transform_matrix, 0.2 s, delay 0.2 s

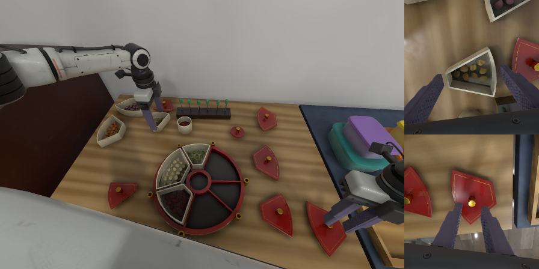R 297 -306 825, -19 2 -98, -14 -99 0, 34. L 549 324 805, 0 0 -100, 98 19 0, 104. Base. Head 14 52. Camera 143 19 1279, 60 15 -78, 25 -97 0
right matrix: 0.972 -0.135 -0.194 0.297 -0.133 -0.991 0.024 -0.306 -0.195 0.002 -0.981 0.825; gripper: 0.034
left matrix: -0.188 0.982 0.000 0.549 0.982 0.188 -0.003 0.324 -0.003 0.000 -1.000 0.805; gripper: 0.104
base: 0.000 0.000 0.000
head: 0.251 0.900

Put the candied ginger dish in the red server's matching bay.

right matrix: 0.972 -0.135 -0.194 0.297 -0.133 -0.991 0.025 -0.306 -0.195 0.002 -0.981 0.826
left matrix: -0.188 0.982 0.002 0.549 0.982 0.188 -0.003 0.323 -0.003 0.001 -1.000 0.794
